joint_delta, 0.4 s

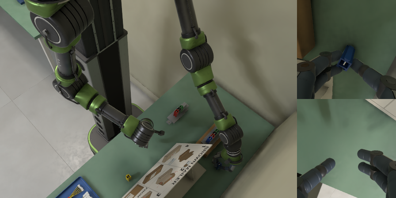R joints -13 -19 99 37 -95 67, 280 -107 864, 0 1 -100, 55 -83 -1, 35, tips 0 -27 146, 12 26 147, -12 26 147. L joints -15 29 34 -1 -28 -160, 613 52 825, -11 -18 -98, 99 0 -11, 10, tips 0 14 146, 12 -15 149, -12 -13 146. Torso joints 808. Base. Camera 597 -458 2019, -34 39 -86, 72 69 2

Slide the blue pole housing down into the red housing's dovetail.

R500499501500500500501t500500499i500500500m500500500 L488343841480318549490t500494498i500508498m500500500 B500500500
